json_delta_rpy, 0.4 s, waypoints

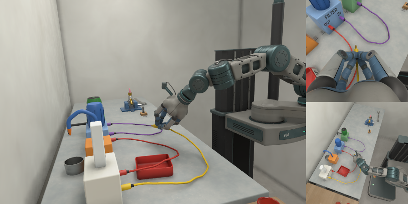R -30 -494 103, -60 -38 -71, 4 87 -49, 6, tips 0 -10 158, 10 0 159, 0 15 157, -16 0 157. Base. Camera 810 -819 391, -92 33 -21, 34 94 -6

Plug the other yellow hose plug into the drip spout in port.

{"arm": {"position": {"x": 36.6, "y": -45.4, "z": 0.0}, "rotation": {"roll": -0.7, "pitch": 0.0, "yaw": 18.2}, "grip": 0.00, "thumb": {"thumb_x": 0.0, "thumb_y": 6.6, "thumb_z": -3.5}, "index": {"index_x": -10.6, "index_y": 0.0, "index_z": -5.6}, "middle": {"middle_x": 0.0, "middle_y": -7.1, "middle_z": -3.2}, "ring": {"ring_x": 5.6, "ring_y": 0.0, "ring_z": -2.4}}, "base": {"forward": 0.2, "left": 0.0, "turn_left": 0.0}}
